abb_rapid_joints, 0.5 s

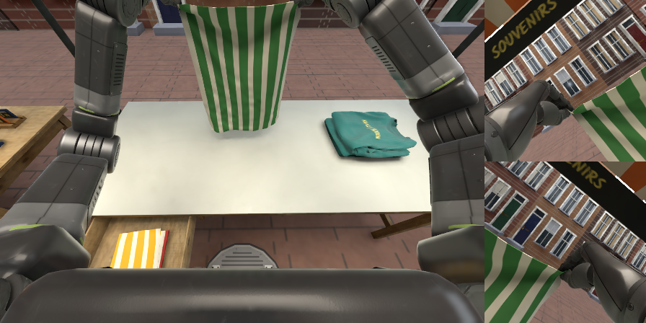R joints 87 36 -57 93 27 -55 49, 666 -154 1347, 76 12 -64, 63 10 77, 0, tips 12 43 124, 22 48 125, 3 52 126, -12 47 122, -28 49 109. L joints 70 24 -26 94 20 -65 25, 660 180 1347, 76 -9 -64, -64 8 -76, 0, tips 14 -46 123, 23 -49 125, 4 -49 126, -13 -47 122, -27 -49 110. Torso joints 364. Base. Head 0 54. Camera 69 0 1446, 58 0 -81, 0 -100 0
T_ROB_R: MoveAbsJ [86.8,36.4,-57.2,92.5,27.4,-55.0,49.0], vmax, fine, tool0;
T_ROB_R: g_MoveTo 0.0;
T_ROB_R: Set_thumb [12.2,43.2,123.6];
T_ROB_R: Set_index [22.3,47.9,124.9];
T_ROB_R: Set_middle [3.1,51.5,126.2];
T_ROB_R: Set_ring [-12.5,46.6,121.9];
T_ROB_R: Set_little [-27.9,49.4,109.3];
T_ROB_L: MoveAbsJ [70.1,23.5,-26.3,94.4,20.0,-65.4,24.8], vmax, fine, tool0;
T_ROB_L: g_MoveTo 0.0;
T_ROB_L: Set_thumb [13.6,-46.2,123.2];
T_ROB_L: Set_index [23.1,-49.4,125.4];
T_ROB_L: Set_middle [4.0,-48.8,126.4];
T_ROB_L: Set_ring [-12.8,-47.3,121.8];
T_ROB_L: Set_little [-27.3,-49.0,109.6];
Set_torso [363.7];
Set_base [0.0,0.0,0.0];
Set_head [0.1,54.0];

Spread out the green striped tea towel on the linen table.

T_ROB_R: Set_thumb [18.5,72.8,108.6];
T_ROB_R: Set_index [18.4,30.3,116.7];
T_ROB_R: Set_middle [4.8,39.7,120.4];
T_ROB_R: Set_little [-27.8,50.2,109.3];
T_ROB_L: Set_thumb [16.3,-57.9,118.6];
T_ROB_L: Set_index [20.4,-39.4,121.1];
T_ROB_L: Set_middle [4.0,-42.4,122.6];
T_ROB_L: Set_ring [-12.8,-47.5,121.8];
T_ROB_L: Set_little [-27.3,-49.3,109.6];
Set_base [0.2,0.0,0.0];
Set_head [0.0,53.9];
